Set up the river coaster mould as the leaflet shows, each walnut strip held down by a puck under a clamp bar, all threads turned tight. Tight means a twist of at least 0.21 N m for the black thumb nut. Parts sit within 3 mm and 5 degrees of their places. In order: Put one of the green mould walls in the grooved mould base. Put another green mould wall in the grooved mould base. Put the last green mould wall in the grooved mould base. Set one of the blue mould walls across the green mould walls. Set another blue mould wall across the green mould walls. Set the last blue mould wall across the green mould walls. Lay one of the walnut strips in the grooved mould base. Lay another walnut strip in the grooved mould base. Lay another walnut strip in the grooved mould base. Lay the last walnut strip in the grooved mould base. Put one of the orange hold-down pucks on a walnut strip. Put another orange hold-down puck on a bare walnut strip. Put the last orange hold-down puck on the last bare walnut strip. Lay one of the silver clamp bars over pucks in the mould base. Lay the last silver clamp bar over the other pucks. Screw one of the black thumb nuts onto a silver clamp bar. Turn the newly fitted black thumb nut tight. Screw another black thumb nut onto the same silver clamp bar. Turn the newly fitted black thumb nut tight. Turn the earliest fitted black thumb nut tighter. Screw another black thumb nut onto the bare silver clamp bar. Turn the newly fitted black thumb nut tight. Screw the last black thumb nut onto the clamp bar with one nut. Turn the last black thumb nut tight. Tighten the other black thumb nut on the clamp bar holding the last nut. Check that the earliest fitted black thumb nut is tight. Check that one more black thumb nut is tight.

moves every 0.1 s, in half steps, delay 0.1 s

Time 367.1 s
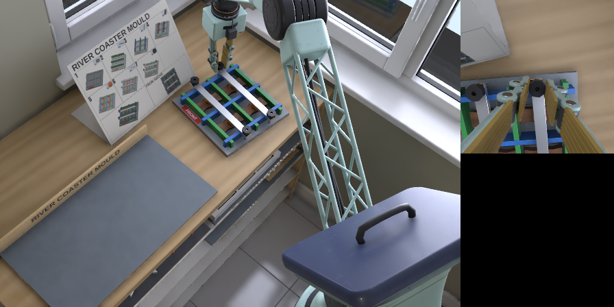C556 R523848577500600500590500543028e556701482

R500500500500584500500
R500500500500582500500
R502500500500582500500
R502500500500582500500
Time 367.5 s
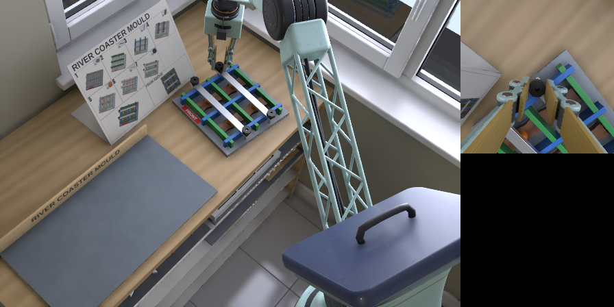C556 R523848577500600500598500482028e556701482

R500500500500584500500
R500500500500584500500
R500500500500582500500
R502500500500582500500
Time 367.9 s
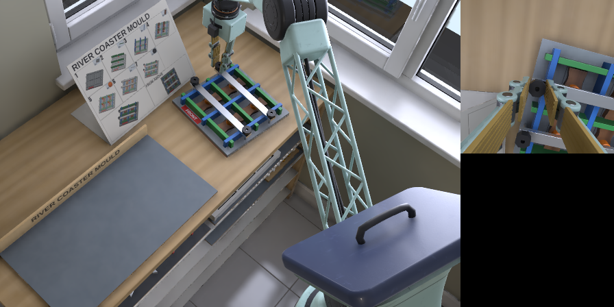C556 R523848577500600500564500423028e556701482

R502500500500582500500
R502500500500584500500
R500500500500584500500
R500500500500582500500
